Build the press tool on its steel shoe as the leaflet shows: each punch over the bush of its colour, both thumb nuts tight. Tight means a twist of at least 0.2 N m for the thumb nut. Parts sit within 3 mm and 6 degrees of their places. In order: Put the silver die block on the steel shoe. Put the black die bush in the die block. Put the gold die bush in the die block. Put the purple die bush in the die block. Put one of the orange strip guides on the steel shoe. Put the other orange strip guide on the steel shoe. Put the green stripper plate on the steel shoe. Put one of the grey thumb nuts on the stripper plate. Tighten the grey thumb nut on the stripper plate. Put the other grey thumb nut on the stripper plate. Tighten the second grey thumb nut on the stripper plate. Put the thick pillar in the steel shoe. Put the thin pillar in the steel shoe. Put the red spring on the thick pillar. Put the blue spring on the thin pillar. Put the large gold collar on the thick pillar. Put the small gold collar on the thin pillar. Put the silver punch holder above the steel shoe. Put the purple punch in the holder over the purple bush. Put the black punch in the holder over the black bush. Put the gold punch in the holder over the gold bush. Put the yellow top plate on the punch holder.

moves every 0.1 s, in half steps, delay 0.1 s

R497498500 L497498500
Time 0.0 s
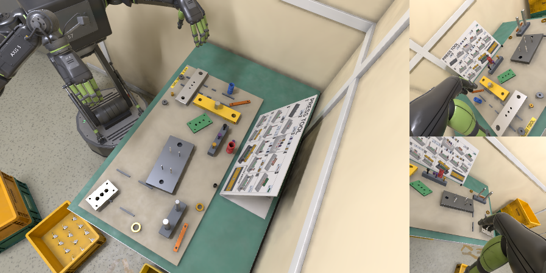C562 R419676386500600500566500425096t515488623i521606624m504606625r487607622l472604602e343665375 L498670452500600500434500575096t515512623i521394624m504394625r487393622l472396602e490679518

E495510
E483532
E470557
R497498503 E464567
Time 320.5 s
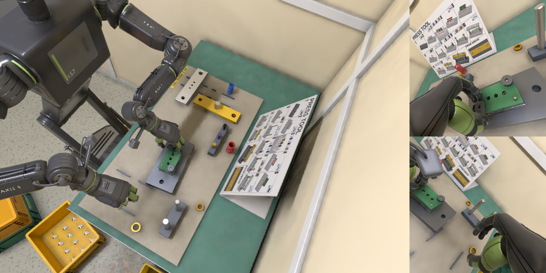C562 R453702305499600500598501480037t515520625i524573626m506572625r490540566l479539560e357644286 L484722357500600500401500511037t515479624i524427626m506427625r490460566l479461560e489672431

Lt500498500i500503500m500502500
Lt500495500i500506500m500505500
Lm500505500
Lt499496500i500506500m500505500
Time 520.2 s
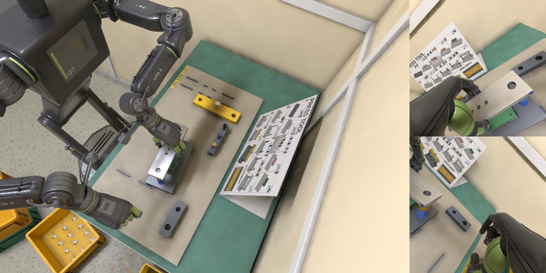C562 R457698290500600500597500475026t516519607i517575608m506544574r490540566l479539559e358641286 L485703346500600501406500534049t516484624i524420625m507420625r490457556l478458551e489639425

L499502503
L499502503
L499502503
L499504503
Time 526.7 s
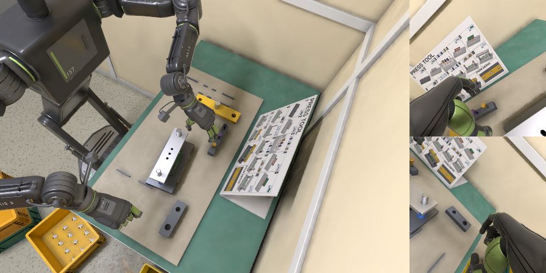C562 R457698290500600500597500475026t516519607i517575608m506544574r490540566l479539559e358640286 L514699362500600500409500541070t515496625i523411625m507410626r490460566l478461559e497637449

L550524538
L545530533500502500500
L543546528
L539556525499502498500e502530513
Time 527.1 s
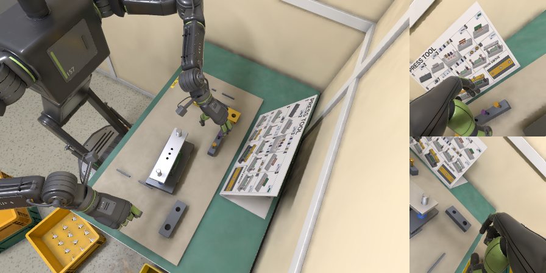C562 R457698290500600500597500475026t516519607i517575608m506544574r490540566l479539559e357641286 L526705370500600501410499543070t515496625i523411625m507410626r490460566l478461559e498642456

L529552523e502524508
L520536517
L507518510
L500506504
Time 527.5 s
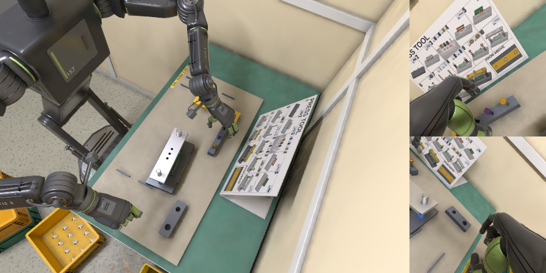C562 R457698290500600500597500475026t516519607i517575608m506544574r490540566l479539559e357640286 L533716374500600500410500544070t515496625i523411625m507410626r490460566l478461559e498647459

hold
hold
L499498503
hold
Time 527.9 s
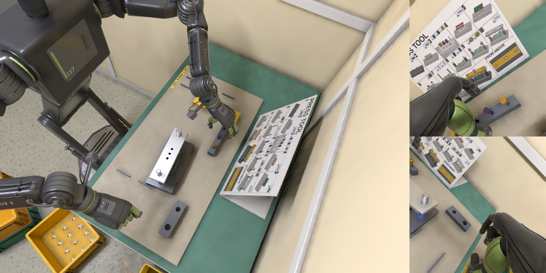C562 R457698290500600500597500475026t516519607i517575608m506544574r490540566l479539559e357641286 L533717374500600500410500544070t515496625i523411625m507410626r490460566l478461559e498647459

hold
hold
L499498503
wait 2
L497508504t500489500i500512500m500512500
L498518505
L499522507t500490500i500511500m500512500
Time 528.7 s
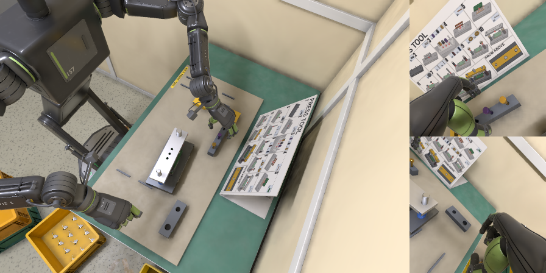C562 R457698290500600500597500475026t516519607i517575608m506544574r490540566l479539559e357641286 L533719374500600500410500544057t515490625i523418626m507417626r490460566l478461559e498648459

L498522505500502500500t500490500i500512500m500512500
L498522505t500491500i500505500m500506500
L499520503t500492500i500506500m500505500
Lt501494498i500505499m500505498
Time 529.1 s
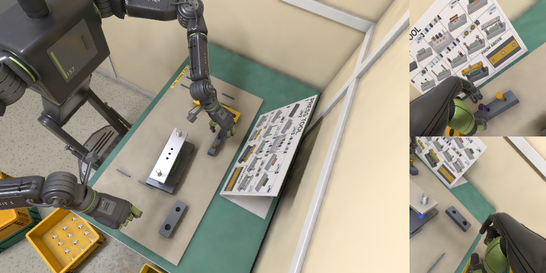C562 R457698290500600500597500475026t516519607i517575608m506544574r490540566l479539559e357641286 L533724375500600501411500545034t515478625i523429626m507429626r490460566l478461559e498651459

L499500503t500498500i500502500m500502500
L499498503t501491498i500504499m500505499r500500499l501500499
Lt500502500i500499500m500499500r500500501l501500500
Lt500497500i500504500m500504500r500500501
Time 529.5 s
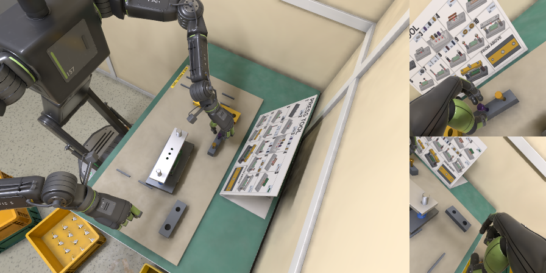C562 R457698290500600500597500475026t516519607i517575608m506544574r490540566l479539559e357641286 L533725375500600501411500545021t516471623i523434625m507434625r490460565l479461559e498652459

Lt499499501m500504501
L498498501
Lt500497500i500504500m500505500
Lt500496500i500504500m500506500
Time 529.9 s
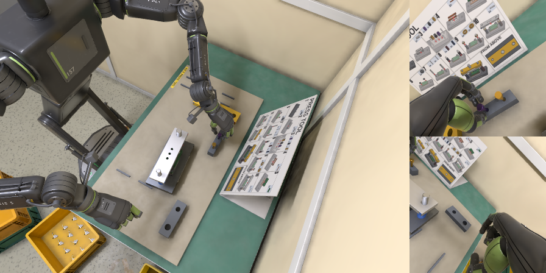C562 R457698290500600500597500475026t516519607i517575608m506544574r490540566l479539559e357641286 L533725375500600501411500545017t515470624i523437625m507438626r490460566l479461559e498652458

Lt500496500i500504500m500506500
Lt500496500i500504500m500506500
Lt500501500i500504500m500500499
Li500505500
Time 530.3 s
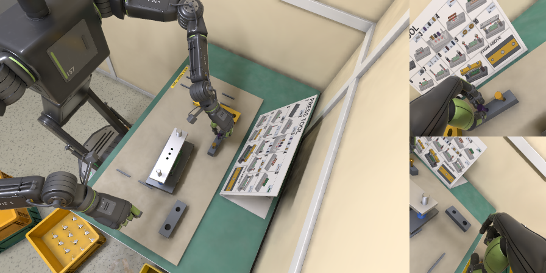C562 R457698290500600500597500475026t516519607i517575608m506544574r490540566l479539559e357641286 L533725375500600501411500545010t515468625i524441625m507443626r490460566l479461559e498652458

Lt500495499i500501500m499504499r500500499
Lt501489497i499501498m499507498r500500497l500500498
Lt501492498i499500499m500505499
Lt500493498i499502499r500500497l500500497
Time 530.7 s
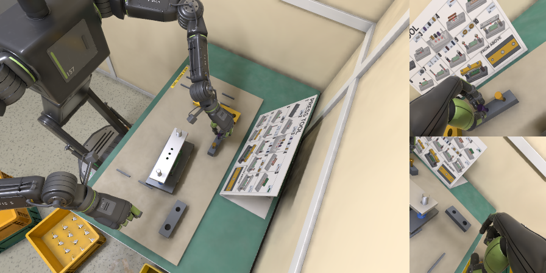C562 R457698290500600500597500475026t516519607i517575608m506544574r490540566l479539559e357641286 L533725375500600501411500545008t516467624i524442625m506445625r490460564l479461558e498652458

Li499504499r500500497
Lr500500497l500500498
Ll500499498
Lr500499498
Ll500499498
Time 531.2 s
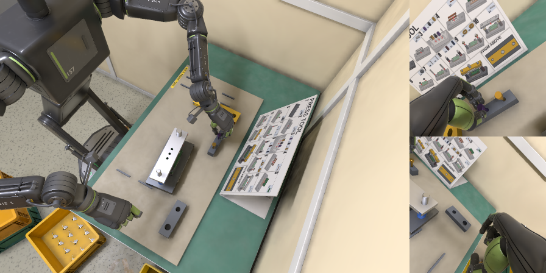C562 R457698290500600500597500475026t516519607i517575608m506544574r490540566l479539559e357641286 L533725375500600501411500545008t516467624i523441625m507445626r490460560l479460555e498652458

Lr500499498
Lm500504498l500499499
Lt499493498i500504499r499499499
hold
Lr500499499l500500499
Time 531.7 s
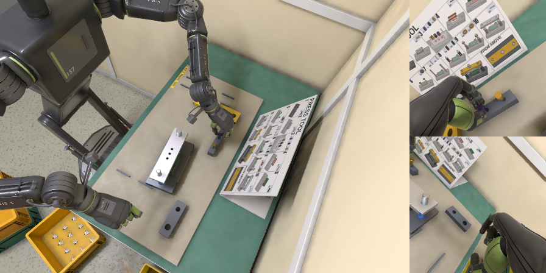C562 R457698290500600500597500475026t516519607i517575608m506544574r490540566l479539559e357641286 L533725375500600501411500545008t516467624i524442625m507445625r490458558l478459553e498652458

L499496503m499505498
L499492503t500492498
L499486503
L498480505r500500499
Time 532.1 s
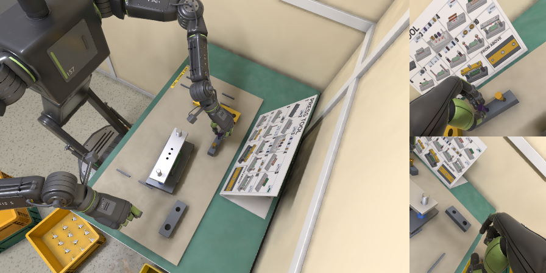C562 R457698290500600500597500475026t516519607i517575608m506544574r490540566l479539559e357641286 L533724375500600501411500545008t515467624i524442625m506445625r490458557l478459552e498652458

L498474505
L499472503l500499499
L499472503r499499499e500482500
L499472503e500482500
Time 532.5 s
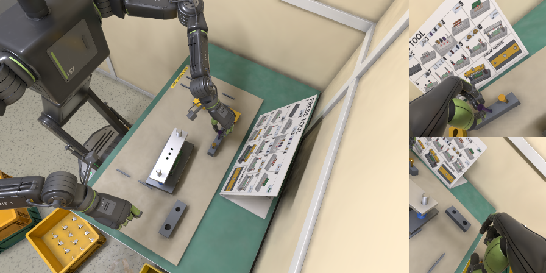C562 R457698290500600500597500475026t516519607i517575608m506544574r490540566l479539559e357641286 L533719375500600500411500545008t515466624i524442625m506445625r490458557l478458551e498650459

L499474503e500486500
L499480503e500490500
L502484504
L500488504
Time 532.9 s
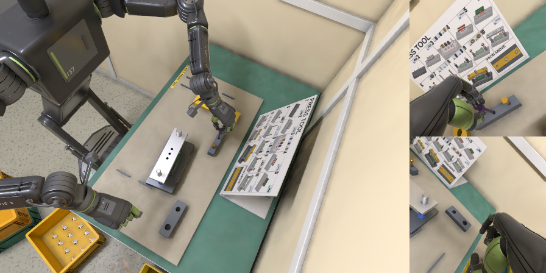C562 R457698290500600500597500475026t516519607i517575608m506544574r490540566l479539559e357641286 L533714375500600500411500545008t515466624i524442625m506445625r489457556l478458551e498646460

L499494503
hold
hold
L494482501
L489464496
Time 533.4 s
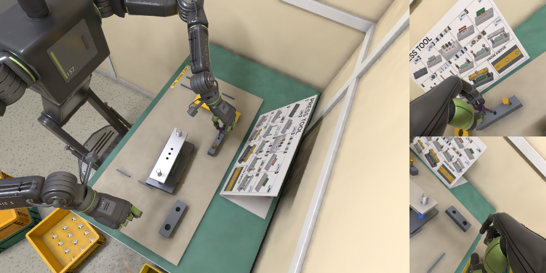C562 R457698290500600500597500475026t516519607i517575608m506544574r490540566l479539559e357641286 L533714375500600501411500545008t515466624i524442625m506445625r489457556l478458551e498646460

L481448489
L474440484
L467446478500498500500
L462456472i499505499e497474470
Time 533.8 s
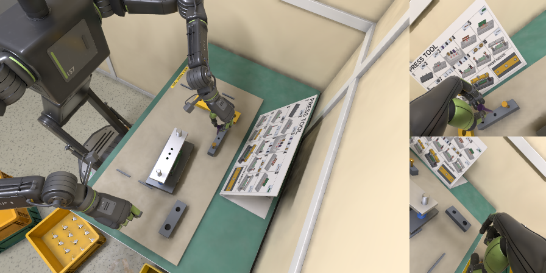C562 R457698290500600500597500475026t516519607i517575608m506544574r490540566l479539559e357641286 L530704372500600500411500545008t515466624i524442625m506445625r489457556l478458551e498641459

L455464464500498500500e494476461
L453466459500496500500e493480454
L447472455e490484449
L442474455500496500500e489486445
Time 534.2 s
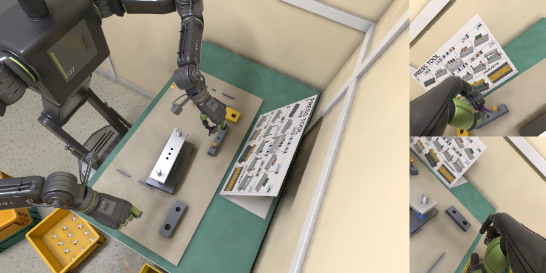C562 R457698290500600500597500475026t516519607i517575608m506544574r490540566l479539559e357641286 L520696364500600500410500543007t515467624i524442626m506445625r489457556l478458551e497636452

L440482460500496500500e488490448
L440488465498496501500e488492453
L439496476499496503500
L437502484
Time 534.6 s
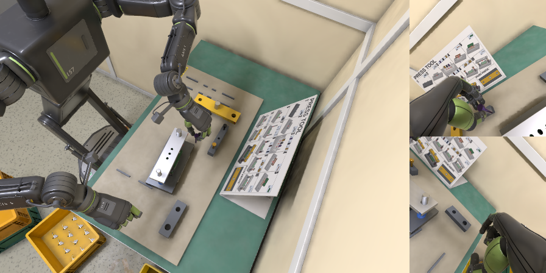C562 R457698290500600500597500475026t516519607i517575608m506544574r490540566l479539559e357640286 L508692354500600500408500540007t515467624i524442626m506445625r489457556l478458551e494633441

L433510491501496502500
L430516494501496502500
L441514498499498503500
L457510503499498503500
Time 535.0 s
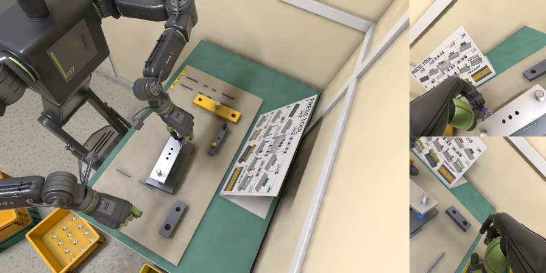C562 R457698290500600500597500475026t516519607i517575608m506544574r490540566l479539559e358640286 L493694351499600501407499537007t515467624i524442626m506445625r489457556l478458551e492634434

L478504504
Le496494493
hold
hold
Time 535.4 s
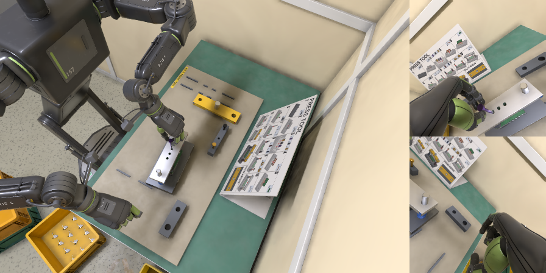C562 R457698290500600500597500475026t516519607i517575608m506544574r490540566l479539559e358640286 L487696351498600500407498537007t515467624i524442626m506446625r489457556l478458551e492634432

L499500503501500497500
L499502503500500496500
L500502500498500496500
L501502502498500496500
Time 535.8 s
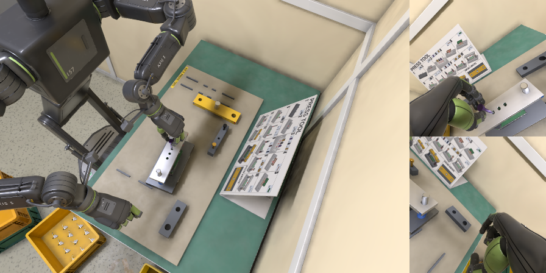C562 R457698290500600500597500475026t516519607i517575608m506544574r490540566l479539559e358640286 L487696351499600500407499537007t515467624i524442626m506446625r489457556l478458551e491634432

hold
Lt499492498i498505498
L499498503
hold
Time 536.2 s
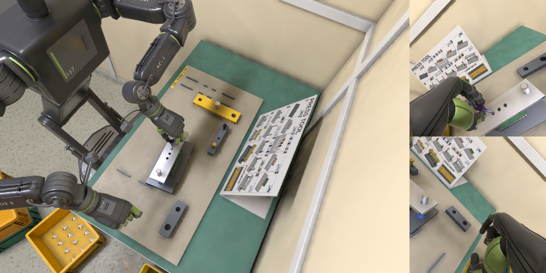C562 R457698290500600500597500475026t516519607i517575608m506544574r490540566l479539559e358640286 L488697351501600500407501537007t515467624i524442626m506446625r489457556l478458551e491634432

hold
L499500503
L499502503
L499506503
